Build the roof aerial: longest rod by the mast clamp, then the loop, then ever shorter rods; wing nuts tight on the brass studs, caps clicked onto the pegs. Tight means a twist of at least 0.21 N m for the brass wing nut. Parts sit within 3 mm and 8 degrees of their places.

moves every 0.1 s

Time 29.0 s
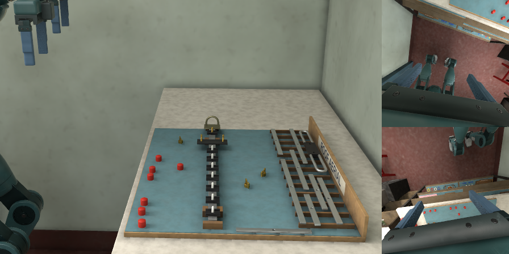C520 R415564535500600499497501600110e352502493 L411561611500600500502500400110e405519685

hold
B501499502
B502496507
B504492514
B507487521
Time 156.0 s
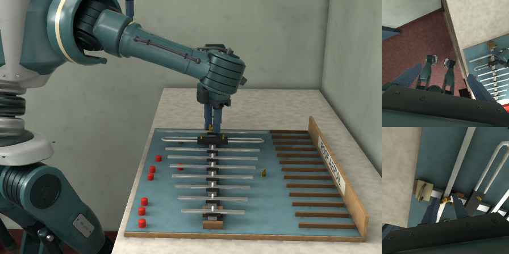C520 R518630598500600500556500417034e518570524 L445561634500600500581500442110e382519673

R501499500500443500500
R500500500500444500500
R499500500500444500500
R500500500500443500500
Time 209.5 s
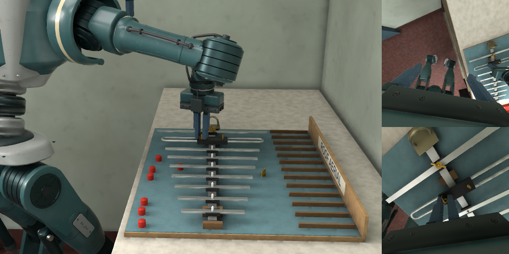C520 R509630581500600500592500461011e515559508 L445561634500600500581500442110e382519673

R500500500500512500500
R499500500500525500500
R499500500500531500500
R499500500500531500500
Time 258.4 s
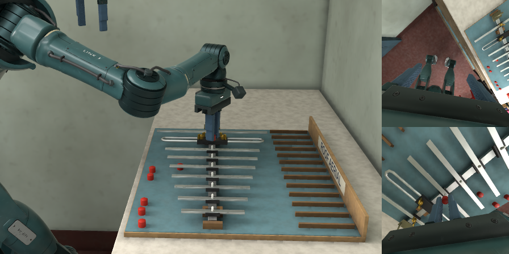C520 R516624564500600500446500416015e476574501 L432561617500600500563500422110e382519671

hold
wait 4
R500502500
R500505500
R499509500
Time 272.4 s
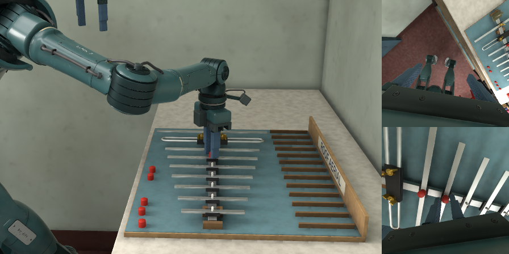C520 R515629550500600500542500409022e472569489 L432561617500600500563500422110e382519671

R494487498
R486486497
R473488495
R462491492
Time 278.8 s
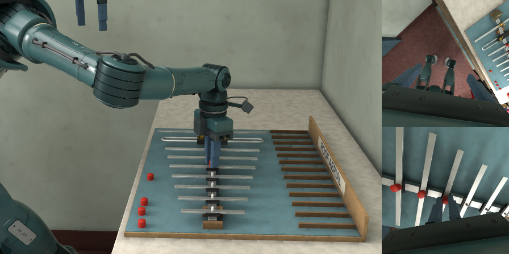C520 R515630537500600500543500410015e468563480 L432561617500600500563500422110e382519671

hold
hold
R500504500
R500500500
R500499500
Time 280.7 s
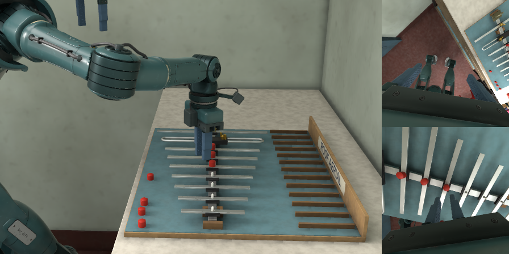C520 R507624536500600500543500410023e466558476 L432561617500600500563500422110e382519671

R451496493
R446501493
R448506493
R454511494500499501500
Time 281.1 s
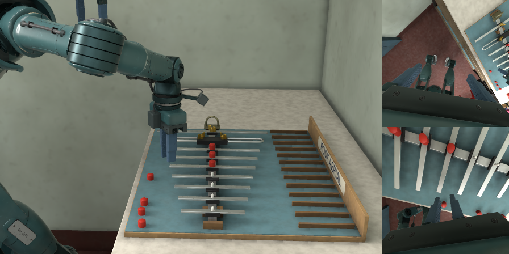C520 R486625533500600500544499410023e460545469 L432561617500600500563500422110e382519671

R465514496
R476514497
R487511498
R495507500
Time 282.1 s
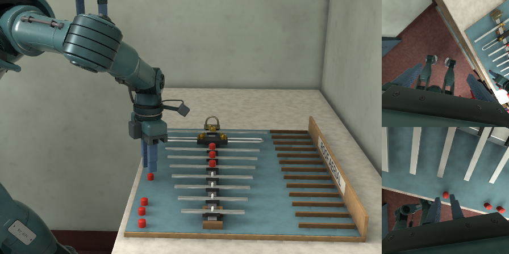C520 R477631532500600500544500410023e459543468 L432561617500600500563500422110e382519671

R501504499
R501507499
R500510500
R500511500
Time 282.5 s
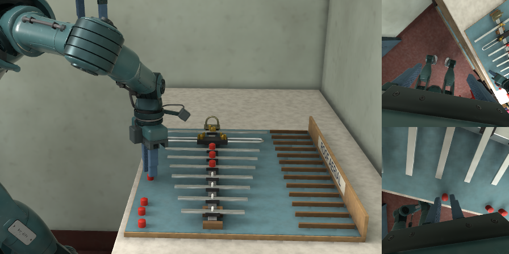C520 R477634532500600500544500410023e459544468 L432561617500600500563500422110e382519671

R500510500
R500507500
R500505500
hold
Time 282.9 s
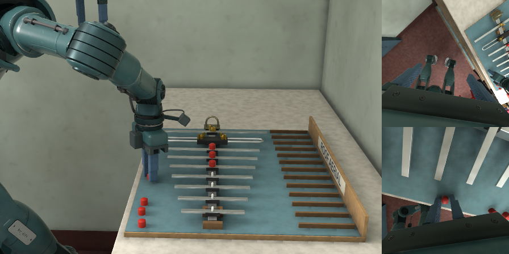C520 R477637532500600500544500410023e460546469 L432561617500600500563500422110e382519671

hold
R500500500500500500477
hold
hold
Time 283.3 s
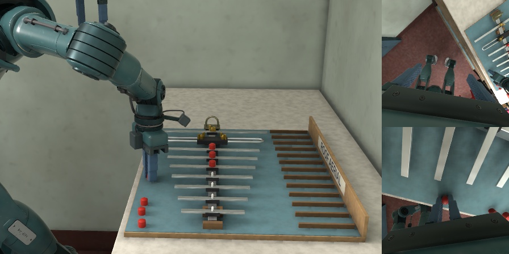C520 R477637532500600500544500410015e460546469 L432561617500600500563500422110e382519671

hold
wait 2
R500497500
R501493500
R505486499
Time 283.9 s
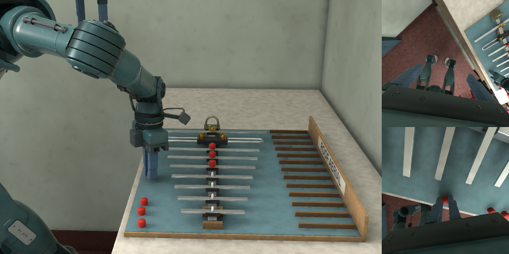C520 R477635532500600500544500410015e459546468 L432561617500600500563500422110e382519671

R511481497
R521477495
R530475493
R539479491
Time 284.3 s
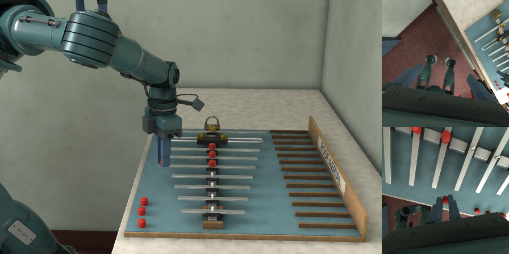C520 R487625529500600500544500410015e458541467 L432561617500600500563500422110e382519671

R545485489
R547494489
R546500490500500499500
R539504491
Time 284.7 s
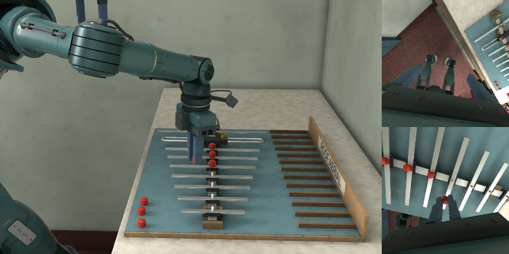C520 R504623525499600500544500410015e460546469 L432561617500600500563500422110e382519671

R530504493
R519503495
R511502497
R504502499
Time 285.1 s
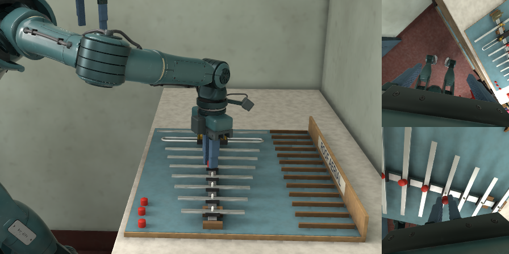C520 R513624523500600500544500410015e462551471 L432561617500600500563500422110e382519671

hold
hold
R500500500
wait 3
R501502500
R501504500
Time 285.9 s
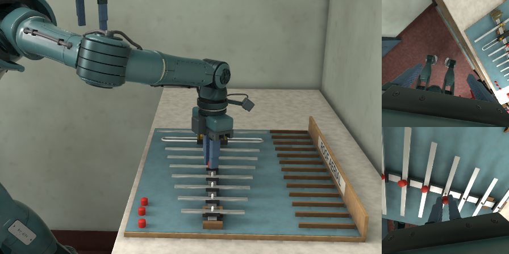C520 R513624523500600500544500410015e462551471 L432561617500600500563500422110e382519671

R501508500
R502510500
R501510500
R501510500
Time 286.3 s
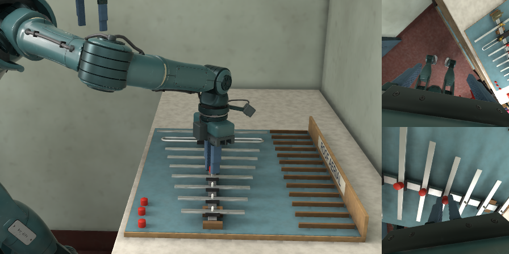C520 R514628523500600500544500410015e463553472 L432561617500600500563500422110e382519671

R500509500
R500509500
R500508500
R500509500
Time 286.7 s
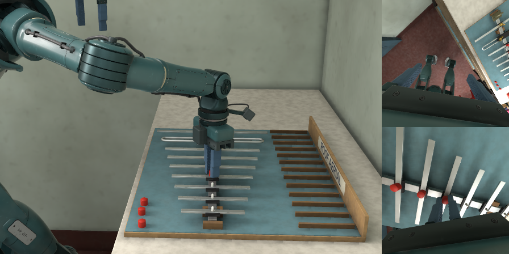C520 R514630523500600500544500410015e463554473 L431561617500600500563500422110e382519671

hold
R500507500
R500503500
R500499500
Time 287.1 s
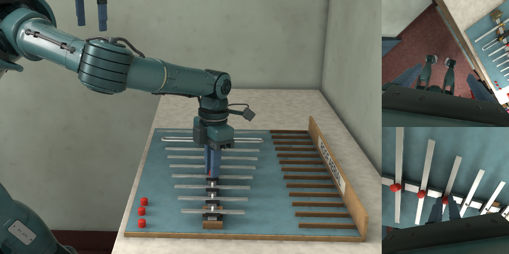C520 R514630523500600500544500410015e463554473 L432561617500600500563500422110e382519671

R500498500
hold
hold
R500498500500500500510
R500498500500500500508
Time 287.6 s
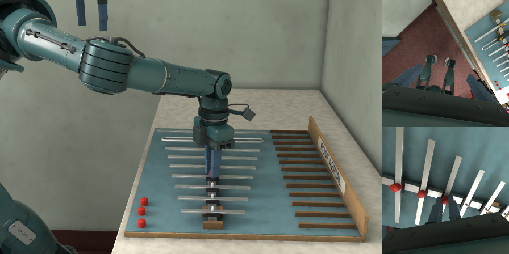C520 R514630523500600500544500410019e463554472 L432561617500600500563500422110e382519671

hold
hold
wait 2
R500497500
R499494499
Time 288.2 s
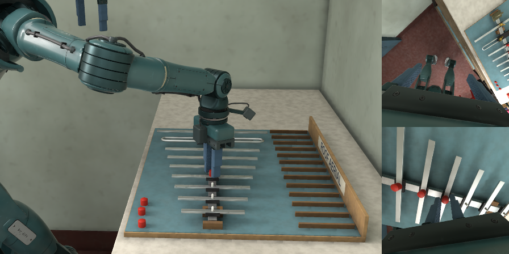C520 R514629523500600500544500410023e463554472 L432561617500600500563500422110e382519671

R496490497
R491487494
R481488489
R470490483
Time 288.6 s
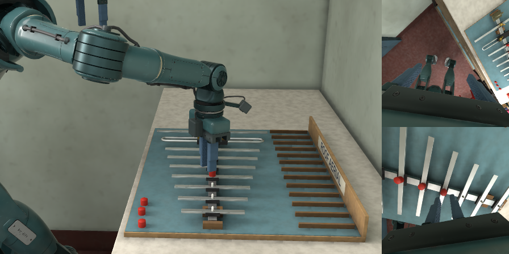C520 R510625520500600500544500410023e460547469 L432561617500600500563500422110e382519671

R461494477e477456485
R455498474e473456486
R453501473e472460489
R454504473e474462494
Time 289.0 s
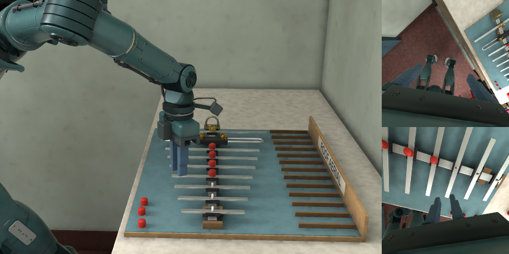C520 R495623512501600500544499410023e450529464 L432561617500600500563500422110e382519671

R459508476
R464511480
R474513485
R482513490
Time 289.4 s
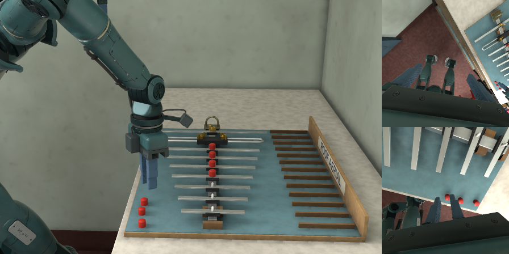C520 R477628502501600500544499410023e443519463 L432561617500600500563500422110e382519671

R491510495
R496506498
R499503499
hold
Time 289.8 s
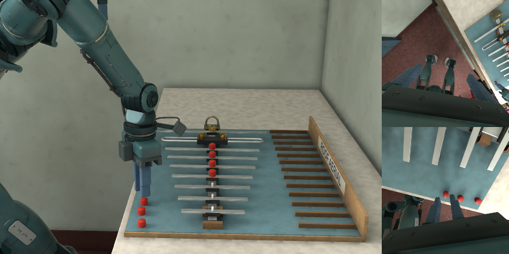C520 R475631501500600500544500410023e444519464 L432561617500600500563500422110e382519671

hold
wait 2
R501502500
R502504500
R502507500
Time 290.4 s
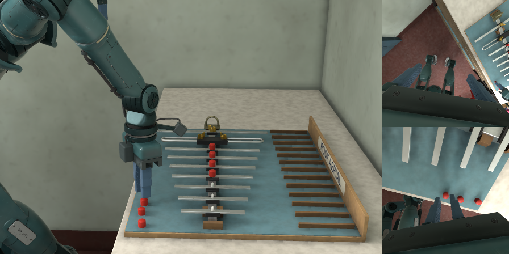C520 R475631501500600500544500410023e444520464 L432561617500600500563500422110e382519671

R502510500
R501511500
R501510500
R500507500
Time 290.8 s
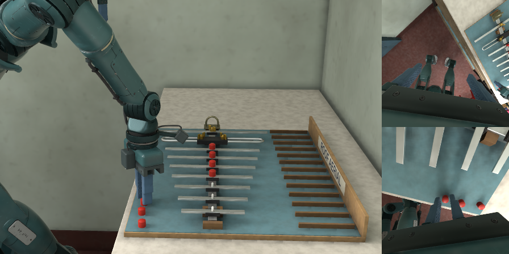C520 R476635500500600500544500410023e447523464 L432561617500600500563500422110e382519671

R500505500
hold
hold
R500500499500500500477
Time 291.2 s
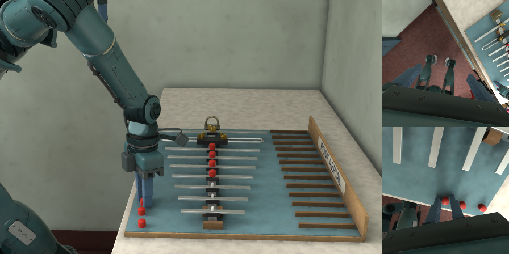C520 R476637500500600500544500410023e447524464 L432561617500600500563500422110e382519671

hold
R500500500
hold
hold
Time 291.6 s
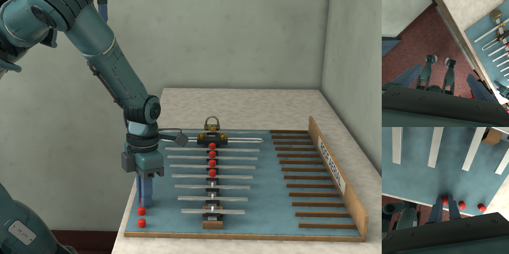C520 R476637500500600500544500410015e447524464 L432561617500600500563500422110e382519671

hold
R500497500
R501493500
R505486501
R511481503
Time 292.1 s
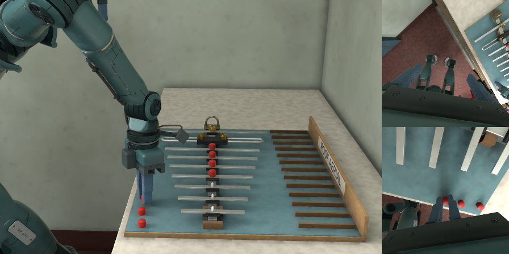C520 R477634500500600500544499410015e446522464 L432561617500600500563500422110e382519671

R521476506
R531474507
R540478509500501500500
R546485511
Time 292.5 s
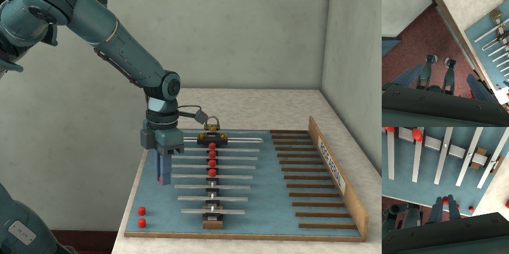C520 R488624503500600500544500410015e446522463 L432561617500600500563500422110e382519671

R549494512500501500500
R547500512
R540504510
R531504507
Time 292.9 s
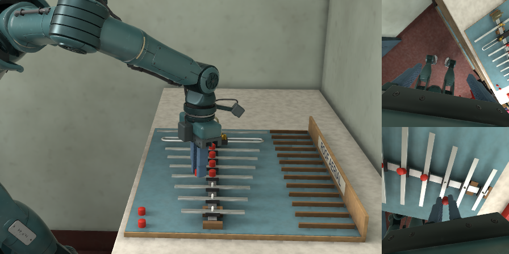C520 R507623508499600500543500410015e455536466 L432561617500600500563500422110e382519671

R520504505500501499500
R512503503
hold
hold
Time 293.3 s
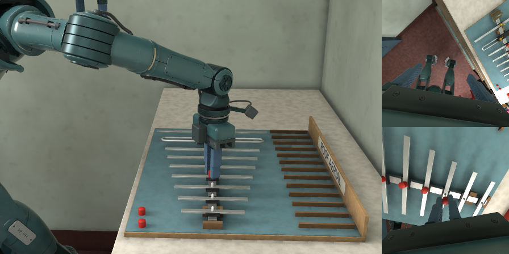C520 R513624509500600500542500409015e458541467 L432561617500600500563500422110e382519671

hold
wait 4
R501502500
R501505500
R501508500
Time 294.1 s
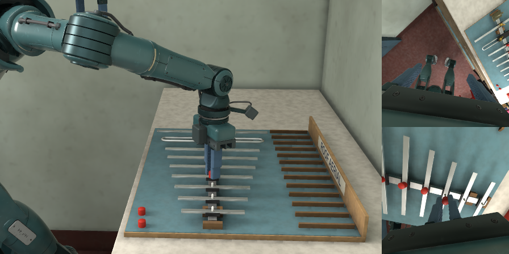C520 R513625509500600500542500409015e458542467 L432561617500600500563500422110e382519671

R501510500
R500511500
R500511500
R500510500
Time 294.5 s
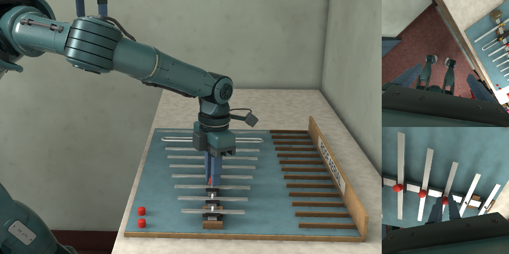C520 R514629509500600500542500409015e459544468 L432561617500600500563500422110e382519671

R500509500
R500508500
R500508500
hold
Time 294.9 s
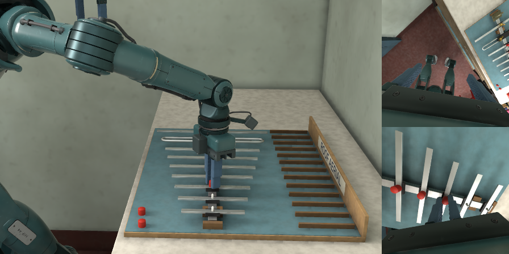C520 R514630509501600500542500409015e459545468 L431561617500600500563500422110e382519671

hold
R500504500
R500499500
hold
R500498500
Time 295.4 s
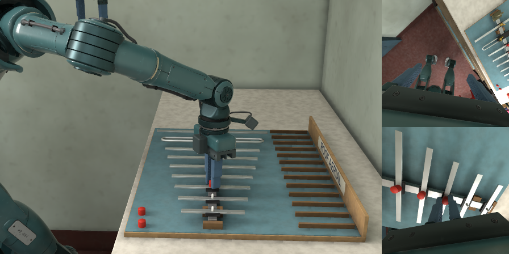C520 R514630509500600500542500409015e459545468 L432561617500600500563500423110e382519671

hold
hold
R500498500500500500510
R500498500500500500508
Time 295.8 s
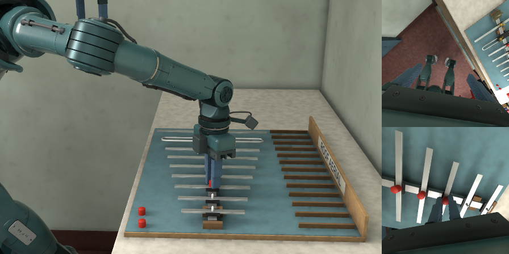C520 R514630509500600500542500409015e459545468 L432561617500600500563500422110e382519671

hold
hold
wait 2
R500498500
R499495500
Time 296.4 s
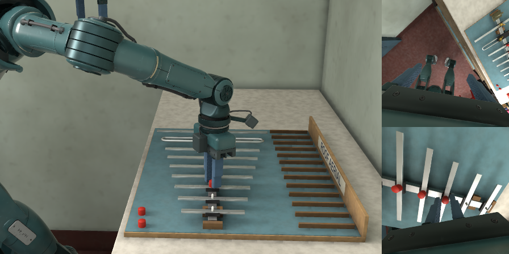C520 R514629509500600500542500409023e459544468 L432561617500600500563500422110e382519671

R496490498
R491487495
R481487490
R471490485500499500500
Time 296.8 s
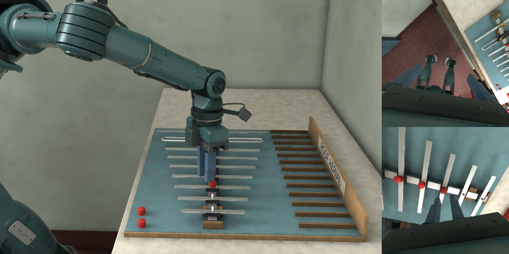C520 R508624507501600500542500409023e456538466 L432561617500600500563500422110e382519671

R461494480e475462490
R454498477500499501500e473462492
R452501476e473466494
R454504477
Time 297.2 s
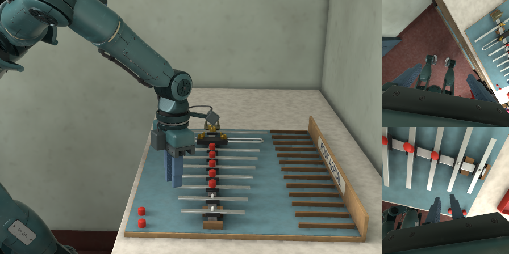C520 R489624497500600500543500410023e446522463 L432561617500600500563500422110e382519671

R459508480500499500500
R464511482
R473513487
R482513491
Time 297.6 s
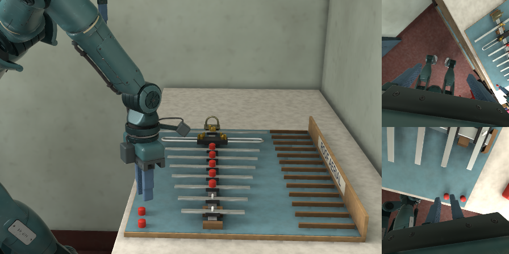C520 R477628491501600500544499410023e440514463 L432561617500600500563500422110e382519671

R491510496
R497506498
hold
R500501500
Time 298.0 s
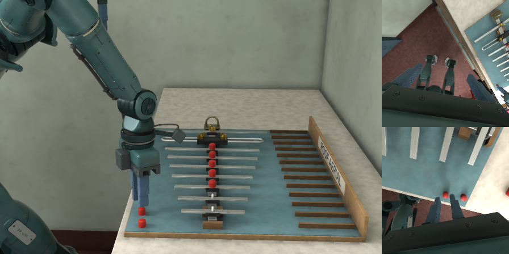C520 R475631490500600500544500410023e440515463 L432561617500600500563500422110e382519671

hold
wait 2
R500502500
R501504500
R501507499
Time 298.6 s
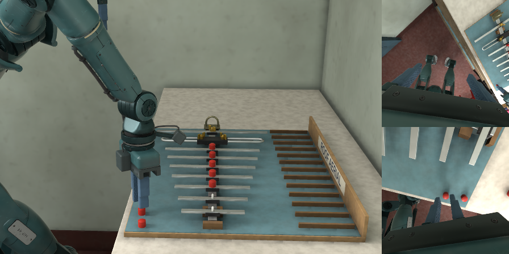C520 R475632490500600500544500410023e441516463 L432561617500600500563500422110e382519671

R501509499
R501511500
R501510500
R500507500
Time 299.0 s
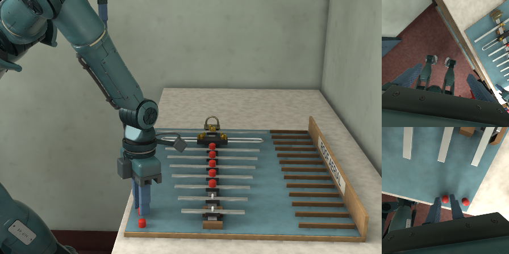C520 R475636490500600500544500410023e443519463 L432561617500600500563500422110e382519671

R500504500
R500502500
hold
hold
R500500500500500500477
